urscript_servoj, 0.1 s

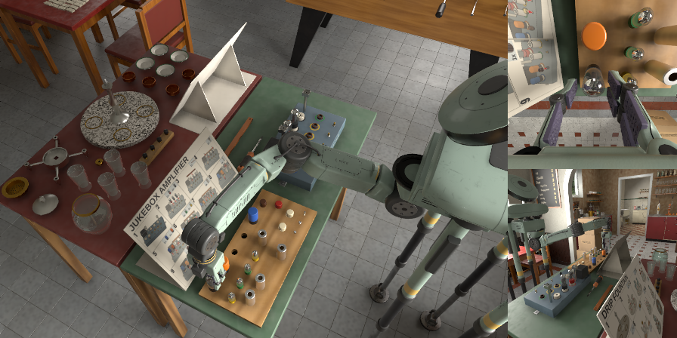R joints -9 107 -93 74 107 -92 -8, 643 440 81, 1 0 -100, -100 0 -1, 46. Torso joints 620. Base. Camera 303 780 1189, 29 -53 -79, -89 -46 -2
servoj([-0.1557, 1.8673, -1.6272, 1.2868, 1.8659, -1.5992, -0.1315])
rq_move(157)
set_torso([0.620])
set_base([0.000, 0.000, 0.0000])

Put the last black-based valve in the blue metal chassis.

servoj([-0.1503, 1.8482, -1.6396, 1.3059, 1.8506, -1.5757, -0.1264])
